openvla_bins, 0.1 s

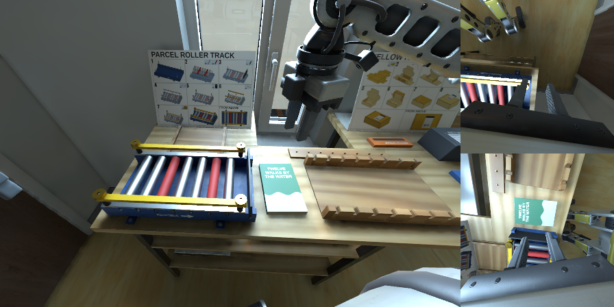R 142 -53 369, 0 73 69, 31 65 -69, 35. L -358 51 259, 0 72 69, -98 -13 13, 38. Base. Head -17 44. Camera 448, 0 -72 -69

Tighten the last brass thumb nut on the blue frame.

done
